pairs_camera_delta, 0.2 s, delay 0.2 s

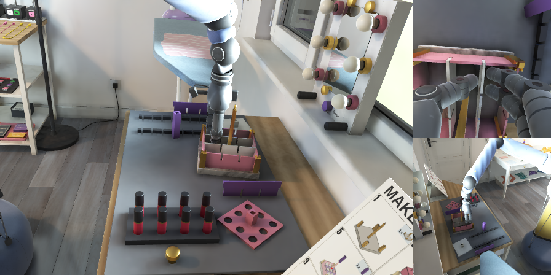R 24 -8 1025, -9 82 56, -1 -56 83, 11, tips 0 -18 176, 15 15 178, -15 16 178. Base. Camera 1337, 11 -86 -50

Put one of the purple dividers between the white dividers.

position x=+0 y=-4 z=-3 grip=+3 thumb thumb_x=+0 thumb_y=+0 thumb_z=+0 index index_x=+0 index_y=+2 index_z=+0 middle middle_x=+0 middle_y=+2 middle_z=+0 | base forward=+0 left=+0 turn_left=+0.0
